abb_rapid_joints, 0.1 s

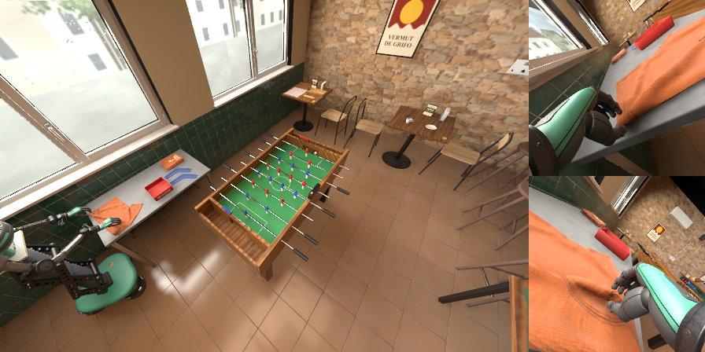R joints 11 12 -56 72 -53 -40 88, 457 -2 37, 42 4 -91, 90 10 42, 23, tips 15 29 124, 21 67 127, 4 66 126, -13 66 122, -29 70 110. L joints -37 16 7 96 16 0 4, 311 344 32, 40 4 -91, -91 -9 -41, 23, tips 15 -28 124, 21 -65 126, 4 -68 126, -13 -68 122, -29 -69 110. Torso joints 448. Base. Camera 796 -1573 1436, 48 46 -74, 64 -76 -6
T_ROB_R: MoveAbsJ [11.2,11.7,-56.0,72.2,-53.2,-40.0,88.4], vmax, fine, tool0;
T_ROB_R: g_MoveTo 22.9;
T_ROB_R: Set_thumb [15.5,28.5,124.1];
T_ROB_R: Set_index [21.1,67.2,126.6];
T_ROB_R: Set_middle [4.1,65.7,125.7];
T_ROB_R: Set_ring [-12.8,66.0,122.1];
T_ROB_R: Set_little [-28.6,70.0,110.4];
T_ROB_L: MoveAbsJ [-37.1,16.0,7.0,96.2,15.9,0.0,3.6], vmax, fine, tool0;
T_ROB_L: g_MoveTo 23.3;
T_ROB_L: Set_thumb [14.8,-28.2,124.1];
T_ROB_L: Set_index [20.8,-65.4,125.5];
T_ROB_L: Set_middle [4.1,-67.7,125.6];
T_ROB_L: Set_ring [-12.9,-67.8,121.9];
T_ROB_L: Set_little [-28.5,-69.0,110.0];
Set_torso [447.6];
Set_base [0.0,0.0,0.0];

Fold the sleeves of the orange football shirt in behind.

T_ROB_R: MoveAbsJ [11.6,11.6,-55.9,72.5,-51.5,-40.0,86.9], vmax, fine, tool0;
T_ROB_R: g_MoveTo 34.3;
T_ROB_R: Set_thumb [14.9,22.9,124.0];
T_ROB_R: Set_index [21.1,70.7,124.9];
T_ROB_R: Set_middle [4.5,71.7,125.1];
T_ROB_R: Set_ring [-12.9,70.6,122.0];
T_ROB_R: Set_little [-27.6,72.4,109.4];
T_ROB_L: MoveAbsJ [-37.1,16.5,6.9,96.3,16.3,-0.4,4.0], vmax, fine, tool0;
T_ROB_L: g_MoveTo 33.2;
T_ROB_L: Set_thumb [14.8,-23.0,124.0];
T_ROB_L: Set_index [20.8,-70.7,125.0];
T_ROB_L: Set_middle [4.1,-70.3,125.1];
T_ROB_L: Set_ring [-12.8,-69.4,121.8];
T_ROB_L: Set_little [-27.6,-72.1,109.6];
Set_base [0.0,0.1,0.0];
